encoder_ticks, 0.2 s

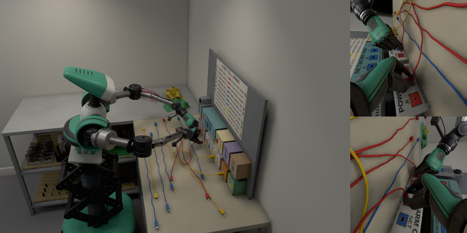R joints 103 38 -105 82 101 -21 -67, 693 -76 44, 71 0 -70, 1 100 0, 4, tips 16 33 125, 16 59 127, 7 45 64, -10 42 57, -21 41 52. L joints 97 33 -97 72 106 -27 -78, 719 69 42, 70 -1 -71, 1 100 0, 1, tips 16 -36 124, 16 -59 126, 6 -45 63, -11 -43 56, -22 -42 51. Torso joints 190. Base. Camera 248 -1577 1091, 17 86 -48, 98 -19 -1
3222,2478,853,2979,3193,1809,1283,4,16,33,125,16,59,127,7,45,64,-10,42,57,-21,41,52,3156,2424,950,2864,3255,1744,1155,1,16,-36,124,16,-59,126,6,-45,63,-11,-43,56,-22,-42,51,190,0,0,2048

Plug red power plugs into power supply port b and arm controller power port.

3217,2474,857,2970,3199,1807,1274,0,17,42,122,17,50,124,7,45,64,-10,43,57,-21,41,52,3143,2409,966,2827,3270,1736,1123,0,19,-70,106,23,-23,107,6,-45,64,-11,-43,56,-21,-41,52,190,0,0,2048
